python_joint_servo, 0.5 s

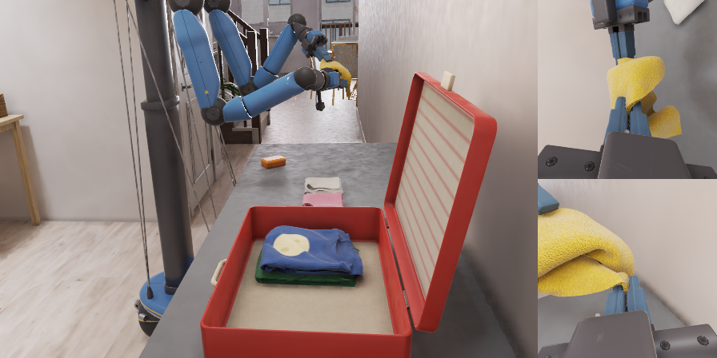R joints -5 4 110 59 -61 -68, 572 -6 322, 56 80 -21, 82 -51 25, 7. L joints 1 13 135 38 -104 -114, 515 91 397, 53 -59 -61, -41 45 -79, 7. Torso joints 766. Base. Camera 529 -1787 574, -13 94 -32, 99 12 -4
right.servo_j([-0.085, 0.073, 1.925, 1.026, -1.064, -1.179])
right.gripper.move(0.007)
left.servo_j([0.021, 0.223, 2.356, 0.665, -1.815, -1.997])
left.gripper.move(0.007)
torso.move(0.766)
base.move(0.000, 0.000, 0.000)

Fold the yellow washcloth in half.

right.servo_j([-0.173, 0.126, 2.087, 0.594, -1.199, -0.977])
right.gripper.move(0.000)
left.servo_j([0.004, 0.234, 2.338, 0.651, -1.803, -1.993])
left.gripper.move(0.006)
